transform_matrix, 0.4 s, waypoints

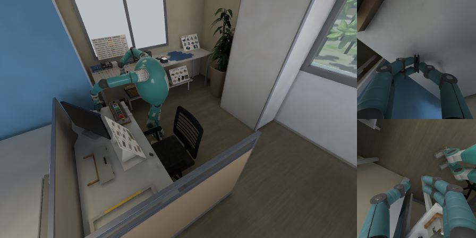R 346 -242 889, 0 -1 -100, -87 50 -1, 25, tips 0 -22 146, 12 21 146, -12 20 146. L 592 193 788, 18 -4 -98, 24 97 1, 6, tips 0 12 145, 12 -12 146, -12 -11 147. Base. Camera -288 1603 1815, -2 -75 -66, -100 5 -3
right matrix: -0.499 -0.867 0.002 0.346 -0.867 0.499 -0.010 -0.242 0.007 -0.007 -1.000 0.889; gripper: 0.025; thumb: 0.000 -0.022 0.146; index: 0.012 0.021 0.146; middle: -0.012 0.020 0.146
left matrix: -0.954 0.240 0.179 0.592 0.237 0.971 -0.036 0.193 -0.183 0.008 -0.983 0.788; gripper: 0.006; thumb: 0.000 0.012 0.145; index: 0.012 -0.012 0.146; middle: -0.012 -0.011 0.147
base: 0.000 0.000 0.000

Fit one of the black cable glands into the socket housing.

right matrix: -0.497 -0.868 0.002 0.350 -0.867 0.497 -0.013 -0.242 0.010 -0.008 -1.000 0.889; gripper: 0.024; thumb: 0.000 -0.022 0.145; middle: -0.012 0.021 0.146
left matrix: -0.928 0.332 0.170 0.582 0.327 0.943 -0.057 0.193 -0.180 0.003 -0.984 0.858; gripper: 0.000; thumb: 0.000 -0.003 0.138; index: 0.012 0.000 0.141; middle: -0.012 0.002 0.141
